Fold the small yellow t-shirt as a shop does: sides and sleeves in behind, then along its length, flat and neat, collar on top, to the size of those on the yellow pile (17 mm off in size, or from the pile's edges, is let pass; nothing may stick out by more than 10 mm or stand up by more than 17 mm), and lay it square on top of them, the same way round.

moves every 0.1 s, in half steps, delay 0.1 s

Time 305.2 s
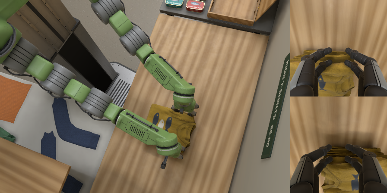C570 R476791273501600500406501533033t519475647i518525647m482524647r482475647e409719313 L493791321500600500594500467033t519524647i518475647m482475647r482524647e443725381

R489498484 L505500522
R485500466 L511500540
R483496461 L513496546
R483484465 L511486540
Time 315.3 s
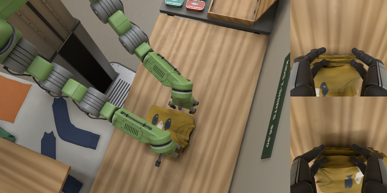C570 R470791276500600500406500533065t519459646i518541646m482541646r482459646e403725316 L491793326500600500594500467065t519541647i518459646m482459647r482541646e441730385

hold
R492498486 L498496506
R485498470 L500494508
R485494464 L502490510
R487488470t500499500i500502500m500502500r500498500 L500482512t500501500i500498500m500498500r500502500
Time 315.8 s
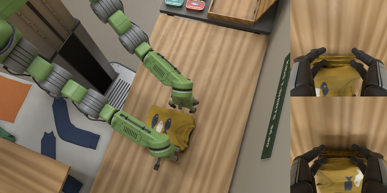C570 R469791270500600500406500533065t519459646i518541646m482541646r482459646e403724313 L492792327500600500594500467065t519541647i518459646m482459647r482541646e441730386

R489472482 L498468510
R496456498t500497500i500503500m500503500r500497500 L498454504t500503500i500497500m500497500r500503500
R505442516t500496500i500503500m500503500r500497500 L494440494t500503500i500497500m500497500r500503500
R511434530t500497500 L488432486
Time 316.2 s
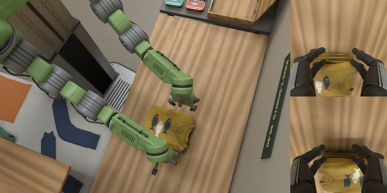C570 R468781270501600500406501533072t519456647i518544646m482544646r482456646e403722312 L491781326500600499594500467071t519544647i518456646m482456647r482544646e441729386

R517432539t500496500i500504500m500504500r500496500 L481432479t500504500i500496500m500496500r500504500
R519440543t500498500i500503500m500503500r500497500 L477440473t500503500i500497500m500498500r500503500
R517448541t500495500i500505500m500505500r500495500 L479448471t500505500i500494500m500495500r500505500
R511458538t500498500i500502500m500502500r500498500 L485456468t500502500i500497500m500497500r500503500
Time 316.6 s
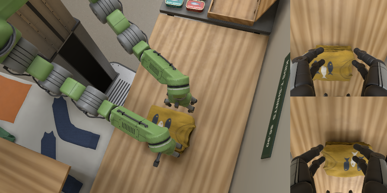C570 R472769278501600499406501533080t519452647i518548647m482548647r482452647e405718316 L487769320500600500594500467080t519548647i518452647m482452647r482548647e440723381

R509468534t500494500i500506500m500506500r500494500 L489466472t500506500i500494500m500494500r500506500
R509474530t500498500i500502500m500502500r500498500 L489474474t500502500i500498500m500498500r500502500
R507482524t500494500i500507500m500506500r500494500 L489484480t500506500i500494500m500494500r500506500
R503490520i500505500m500505500 L492490486
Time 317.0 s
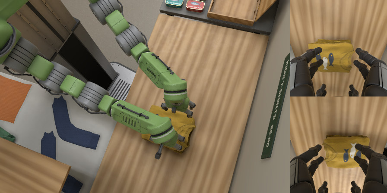C570 R474765283501600500406501533087t519448647i518552647m482551647r482449647e406715318 L485764315500600500594500467088t519552647i518448647m482449647r482552647e441718376

R500494512r500496500
hold
L498496502
hold
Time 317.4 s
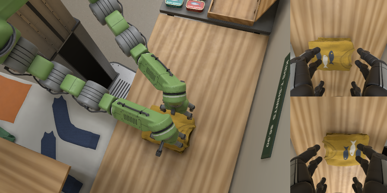C570 R475764284500600500406500533095t519445647i518555647m482555647r482445647e406715319 L485764314500600500594500467094t519555647i518445647m482445647r482555647e441717376

Rt500501500i500499500m500499500r500501500 Lt500499500i500501500m500501500r500499500
R496500502 L498500504
R496500504t500503500i500497500m500497500r500503500 L496500502t500497500i500503500m500502500r500497500
R496500504t500505500i500496500m500496500r500504500 L494502502t500495500i500506500m500506500r500494500
R494502504t500510501i500487501m500487501r500513501 L494502502t500499500i500502500m500502500r500498500
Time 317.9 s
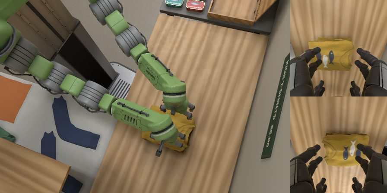C570 R474764284500600500406500533091t519447647i518554647m482554647r482447647e406716319 L485764313500600500594500467091t519553647i518447647m482446647r482553647e440717376

R494506504t500502500i500497500m500497500r500503500 L492504502t500498500i500505500m500505500r500494500
R494506506t500505500i500489500m500489500r500511500 L492506500t500489500i500518500m500517500r500482500
R492508506t500496499i500501499m500501499r500499499 L492510500t500497500i500503500m500503500r500497500
R492510506t500501500i500499500m500499500r500501500 L492510502t500498500i500501500m500502500r500499500
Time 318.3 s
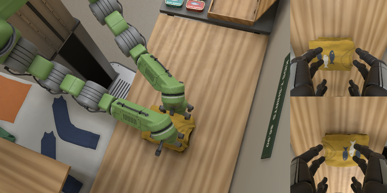C570 R473766285501600500406501533075t519453647i518544647m482544647r482456647e405717320 L483766313500600500594500467072t519546647i518458647m482457647r482542647e440718376

R492512504t500502500i500501500m500501500 L490512504t500501500
R492512504t500505500i500490499m500490499r500510499 L490514504t500498500i500502500m500502500r500499500
R492514504t500502500i500498500m500498500r500502500 L492516502t500497500r500498500
R492516506t500504500i500496500m500496500r500503500 L492514502t500496500i500505500m500504500r500496500
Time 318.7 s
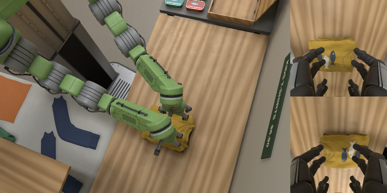C570 R472769285500600500406500533069t519455647i518541646m482541646r482459646e404720320 L482769313500600500594500467073t519546647i518456647m482456647r482544647e438720376

R492516506t500505500 L492514502t500496500
R492516506i500496500m500496500r500504500 L490518504t500496500i500505500m500505500r500495500
R492518504t500505500 L490518504t500495500
R490520504t500507499i500489499m500489499r500511499 L490518504t500495500i500505500m500505500r500495500
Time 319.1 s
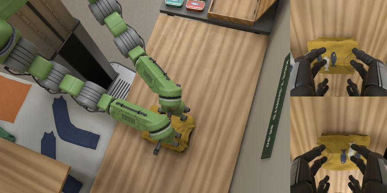C570 R471773286500600500406500533063t519460647i518539647m482539647r482461647e402722321 L480773313500600500594500467063t519541647i518461647m482461647r482539647e437723377

R490518506t500518496i500475494m500474494r500525494 L490518504t500495500m500504500r500496500
R492518506t500503500i500497500m500497500r500503500 L490520504t500493498i500511498m500511498r500489498
R492520506t500501501i500500501m500500501r500500501 L490520502t500483496i500525494m500525494r500475494
R490522504t500498502i500507503m500507503r500493503 L490520504t500496500i500503500m500503500r500497500
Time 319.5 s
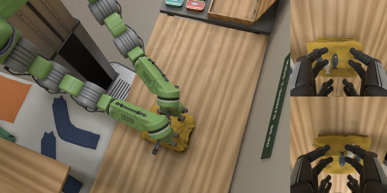C570 R469777287500600500406500533039t519470645i518525645m482525645r482475645e400725322 L479777313500600500594500467047t519533646i518470646m482469646r482531646e436725378

R488524504r500498501 L490524506t500498501i500502501m500502501r500498501
R488526506t500502500i500499500m500500501r500501500 L490526506i500493503m500493503r500507503
R492528506i500497499m500496499r500504499 L492528504i500497501m500497501
R494526504t500506499i500490498m500490498r500510498 L494528504
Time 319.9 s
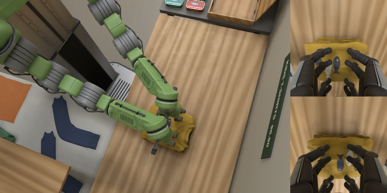C570 R467784287500600500406500533041t519471646i518528646m482528647r482472646e398728323 L477784314500600500594500467038t519528646i518474646m482473647r482527646e435728379

R498524502t500501500i500498500m500497499r500502500 L498524504
R498520502i500502501m500503501r500498501 L498518504
Rm500505501r500495501
L498502502
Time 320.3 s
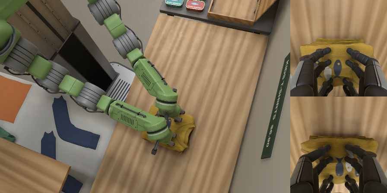C570 R467788287500600500406500533037t519472646i518526646m482525646r482475646e398730323 L476788314500600500594500467039t519528646i518473646m482472647r482527647e434729379

R498498502
hold
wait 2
R500500502 L500500504
hold
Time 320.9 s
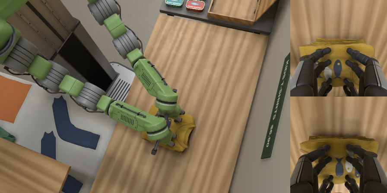C570 R467788287500600500406500533039t519472646i518527647m482527646r482473646e398730323 L476788314500600500594500467039t519528646i518473646m482472647r482527647e434729379

R500498502
hold
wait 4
R498502502 L500500502
R498504502 L500504502
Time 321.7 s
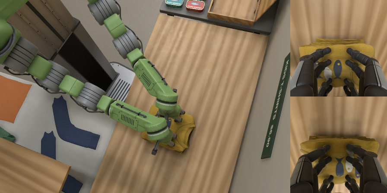C570 R467789287500600500406500533039t519472646i518527647m482527646r482473646e398730323 L477789314500600500594500467039t519528646i518473646m482472647r482527647e434729379

R498504502 L498506502
R500504502 L498506502
L498504504
R498502504 L498504504
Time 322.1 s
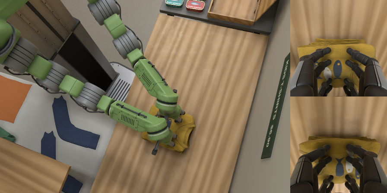C570 R467790287500600500406500533039t519472646i518527647m482527646r482473646e398730323 L476790314500600500594500467039t519528646i518473646m482472647r482527647e434729379

R498504504r500499501 Lr500501500
L500504502
R498502502m500501500
R498504502 Li500499500
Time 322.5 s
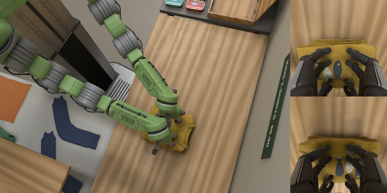C570 R467790287501600500406501533039t519472646i518527647m482527646r482473647e398730323 L477791314500600500594500467039t519527646i518473646m482472646r482527646e435729379

Rt500500501r500498500 L498502502
R498504502
R498504502 L498504504t499501501r500502500
R498504502i500501500m500501501 Li500499501
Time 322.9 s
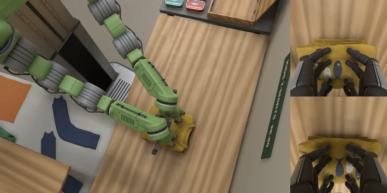C570 R467790287501600500406501533039t519472647i518527647m482527646r482473646e398730323 L476791314500600500594500467039t518528647i518472646m482473646r482527646e434729379

hold
R498504502 L500504502
hold
R498506502t499500499m500502500r500497501 Lm500499501r500502501
Lt501500500
Li500499500
Rt500499500 Lm500499500
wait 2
Rr500496501
hold
Rt500499501
Rt501499501 Lr500503501
Rr500496502
R498500504500500502500 L500498502t500501499
R500492502 L502488502m500498500
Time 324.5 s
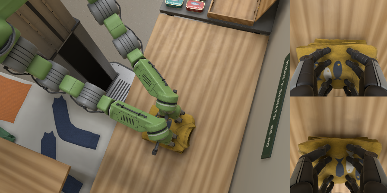C570 R467791287501600500406501533039t519472647i518528647m482528647r482473647e398730323 L476791314500600500594500467039t519528647i518472647m482472646r482528646e435729379

R500482502500500504500r500496501 L502478502m500498501
R500470502 L502468502i500498500m500497501r500503501
R502460502t499497500i500503500m500503500r500494500 L502460502t500502501i500497500m500497500r500503500
R504454502t499500500i500501500m500499500r500501499 L504454502t500501501i500499500m500500499r500500499
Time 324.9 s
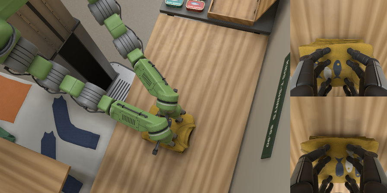C570 R468786287499600500406499533040t519472647i518528647m482529647r482469648e399728322 L477786314500600500594500467042t519529646i518471647m482470647r482530647e435728379

R508452498t500495500i500505500m500504500r500497499 L508452502502500500500t500505500i500496500m500497499r500503499
R512452496t500499500i500501500m500500499r500502499 L514452504t500501500i500499500m500501500r500499500
R516454493t500495500i500506500m500506500r500496500 L518454501t500505500i500494500m500495500r500505500
R516460493t500499500i500501500m500501500r500500499 L518458501t500501500i500499500m500499500r500501500
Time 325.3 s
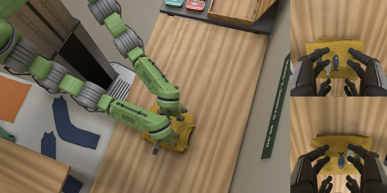C570 R470775286499600500406499533048t518468647i518532647m482531646r482468647e403722321 L480775314500600500594500467049t519532647i518468647m482468647r482532647e437723377

R516462495t500495500i500506500m500506500r500495500 L518462501t500506500i500494500m500493500r500506500
R514466496t500498500i500502500m500502500r500498500 L516466503t500502500i500499500m500498500r500502500
R512470498t500495500i500505500m500506500r500495500 L512470504t500505500i500494500m500494500r500506500
R508476498t500497500i500502500m500503500r500498500 L510476504t500502500i500498500m500498500r500502500
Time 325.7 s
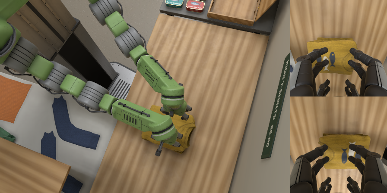C570 R474769284499600500406499533055t518464647i518535647m482535646r482465647e406716319 L484769314500600501594500467056t519536647i518464647m482464646r482536647e440719376

R506482500t500495500i500505500m500505500r500495500 L506482502t500505500i500494500m500494500r500506500
R502486500t500491500i500510500m500509500r500490500 L504486502t500510500i500490500m500490500r500510500
R500490500t500486500i500515500m500514500r500485500 L502492502t500514500i500485500m500485500r500515500
Rt500486500i500515500m500515500r500485500 Lt500513500i500486500m500486500r500514500
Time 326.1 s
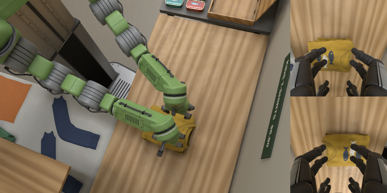C570 R475765284499600500406499533071t518456647i518543647m482543647r482457647e407714319 L486765313500600501594500467073t519545647i518456647m482456647r482544647e441717375

R498498504 L498498504
hold
hold
hold
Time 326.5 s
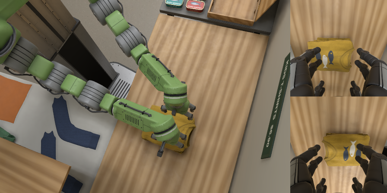C570 R475765284499600500406499533094t518445647i518555647m482555647r482445647e407714319 L486765313500600501594500467094t519555647i518445647m482445647r482555647e441716375

R498500500 Lt500499500i500501500m500501500r500499500
R496500496t500501500i500499500m500499500r500501500 L498502502498500500500t500497500i500502500m500503500r500498500
R492502492 L496504502t500495500i500503500m500504500r500497500
R490504490t500502500i500498500m500498500r500502500 L496504504498500500500t500490500i500511501m500512501r500489501
R488506488t500503499i500496500m500496500r500504500 L494504504496500500500t500498500i500503500m500503500r500497500
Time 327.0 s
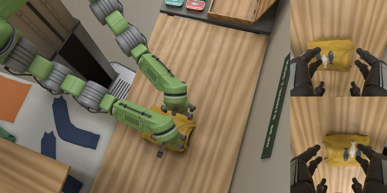C570 R475766282499600500406499533093t518446647i518555647m482555647r482445647e407715318 L486766313500600500594500467088t519551647i518447647m482448647r482553647e441718376

R488506488t500508500i500489501m500489501r500511501 L494506504t500497500i500509500m500510500r500491500
R490508488t500499500i500498500m500498500r500501500 L494508504498500502500t500486499i500523497m500523497r500477497
R490508488t500505500i500491500m500491500r500509500 L494508502496500502500t499500500i500502500m500502500r500498500
R492508488t500499499i500503499m500503499r500497499 L492508502t500501500i500496500m500495500r500504500
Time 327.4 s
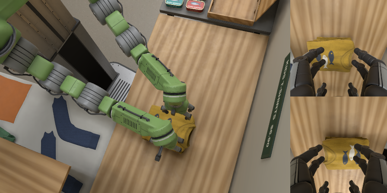C570 R472768279499600500406499533082t518449647i518548647m482548647r482452647e406716316 L484768313499600497594500467059t519540647i518465646m482466646r482535646e440720377

R492510490i500502500m500502500r500499500 L492508504496500500500t500501500i500494500m500493500r500506500
R490510490t500499500r500497500 L492508504496500502500t500498500i500499500m500498500r500501500
R490512490t500501501i500501500m500499500 L492510502496500502500i500503500m500503500r500497500
R492512490i500499500m500499500r500501500 L492510502t500498500m500503500r500497500
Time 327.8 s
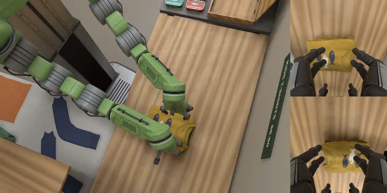C570 R471771276499600500406499533083t518450646i518549647m482550647r482451647e405717315 L483770313498600495594500467068t518542647i518458647m482458646r482542647e439722378

R492510490t500502500i500498500m500498500r500502500 L492510502496500500500t500492499i500512499m500512499r500488499
R492512490t500504500i500495500m500496500r500505500 L490510502t500495500i500504500m500503500r500496500
R492512490t500502500i500498500m500498500r500501500 L490510502496500502500t500493500i500510499m500510499r500490499
R494512490t500503500i500495500m500495500r500504500 L488510498496500502500t500485497i500520495m500521495r500480495
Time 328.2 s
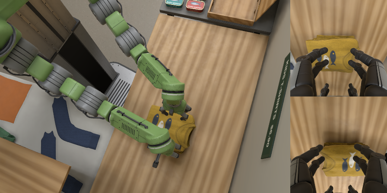C570 R470774274499600500406499533077t518453647i518546647m482547647r482454647e404718314 L482773313498600493594500467055t518536646i518465647m482465646r482535647e438725380

R494514490t500508499i500488499m500488499r500512499 L486510492494500502500t500496500i500502500m500502500r500498500
R494516488t500499500i500499500m500499500r500501500 L482512487494500502500
R494516488t500499500m500502500r500498500 L479512483494500502500t500502502i500494503m500493503r500507503
R492518490 L479512481494500500500i500499501m500498501
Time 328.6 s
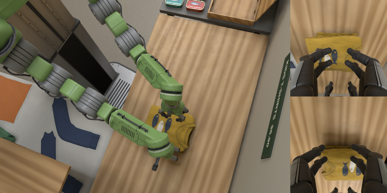C570 R469778270499600500406499533071t518455647i518542647m482542647r482458647e404719312 L478776310496599488594500467045t518531646i518470647m482470646r482530646e437727380

R492518490t500501500i500501500m500501500r500499500 L479512481494500502500t500498500i500503500m500502500r500497500
R494518492 L481514481t500497499i500505499m500504499r500495499
R496520494t500502500i500499500m500499500r500501500 L483514483496500500500t500491498i500513497m500513497r500487497
R496522496t500504500i500495500m500494500r500506500 L486516488496500500500t500496500i500503500m500504500r500496500
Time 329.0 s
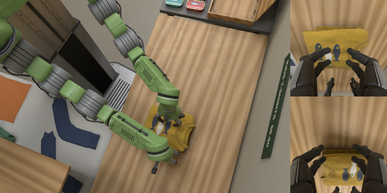C570 R467782268499600500406499533071t518456647i518544647m482543647r482456647e404720311 L475779305495599486594500467038t518528646i518474646m482473646r482527646e435727379

R496522498t500502500i500498500m500498500r500502500 L490516492t500495499i500508498m500507499r500492498
R498522500t500504500i500495500m500495500r500505500 L496518498t500487496i500519493m500518494r500481493
R498524502t501500500i500501500m500501500r500499500 L498520502t500497501i500502501m500502501r500498501
R498522504t500499500i500501500 L500518502498500500500t500502501i500497502m500498502r500503502
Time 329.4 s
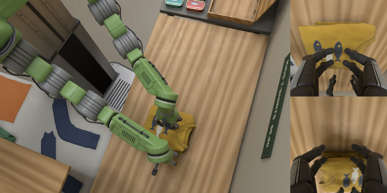C570 R467787267499600500406499533064t518460647i518540647m482539647r482460647e404721311 L473783303495599485594500467011t518516644i518489642m482487643r482512642e435728378

R498522504t500499500 L500518504t500499501i500501501m500502501r500498501
R500516504 L500516504t500501501i500499501m500499501r500501501
R498512506 L498512504t500496499i500505499m500505499r500495499
R498506504 Lt500502501i500495502m500496502r500505502
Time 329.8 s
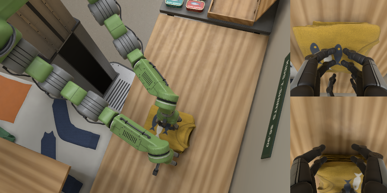C570 R467792267499600500406499533066t519459647i518541647m482541647r482459647e404722311 L473787303494599484594500467015t518517646i518486645m482486645r482514645e435729379

L498500504t500501501
hold
Lm500498500
hold
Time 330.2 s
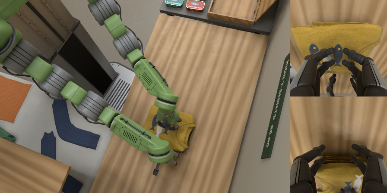C570 R467793267499600500406499533066t519459647i518541647m482541647r482459647e404722311 L473787303494599484594500467020t518518647i518482646m482482647r482518647e434729379

Lm500499500
R498496504
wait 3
R498498504 L498500502
L498504502
L498506502
L498506502
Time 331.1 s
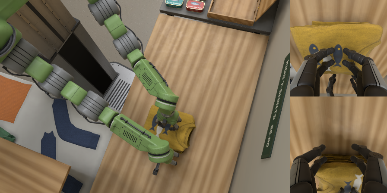C570 R467793268499600500406499533066t519459647i518541647m482541647r482459647e404722311 L473788303494599484594500467020t518518647i518482646m482482647r482518647e434729379

L498506502
L498506502
L498508502
L498508502t500501500
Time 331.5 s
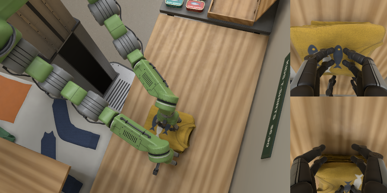C570 R467792268499600500406499533066t519459647i518541647m482541647r482459647e404722311 L473790303494599484594500467020t518518647i518482646m482482647r482518647e434729379

L498506502
L498506502
L498506502
L498506502t500502501i500498501
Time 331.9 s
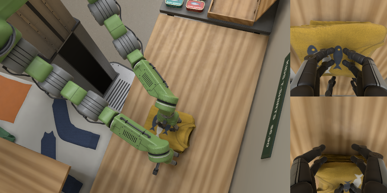C570 R467792268499600500406499533066t519459647i518541647m482541647r482459647e404722311 L473790303495599484594500467019t518517646i518482646m482482647r482518647e435729378

hold
R498498502 L498506502t500503501
L498508502
Li500498501
L498506504
Lt500504501
Lt500504502
hold
Li500497501
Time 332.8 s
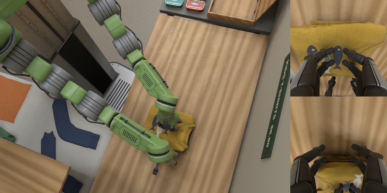C570 R467792268499600500406499533066t519459647i518541647m482541647r482459647e404722311 L473790303495599484594500467020t518518647i518482647m482482647r482518647e435729378

hold
Li500497502
Lt500505502
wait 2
R500500502 L498496504t500505501i500497501
R500502504 L498482506498500502500
R500502506 L500472506
R500500510 L500464506t500503500i500496500m500498500r500502500
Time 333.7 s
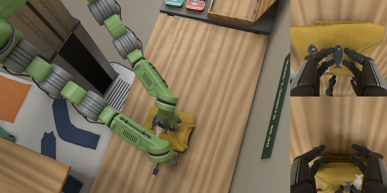C570 R467793268499600500406499533066t519459647i518541647m482541647r482459647e404722311 L473788303494598484594500467025t518522648i518480647m482482647r482518647e435729379

R500498512 L502460506502500500500t500501499i500498499m500497500r500503500
R500498512 L506458508t500498499i500500499m500498500
R500498512 L512456514506500498500t500501499i500498499m500496500r500505500
R502498514 L519456519508500496500t500501500i500499500m500498500r500503500
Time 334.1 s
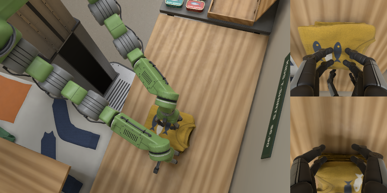C570 R468793269499600500406499533066t519459647i518541647m482541647r482459647e404723312 L474780304494599485594500467028t518522647i518479647m482479647r482521647e436727378

R502498514 L521458523508500498500t500505500i500494500m500494500r500506500
R502496514 L523462525510500498500t500501500i500498500m500498500r500502500
R502496514 L523462523510500498500t500506500i500493500m500493500r500506500
R503496516 L523464523510500496500t500501500i500498500m500498500r500502500
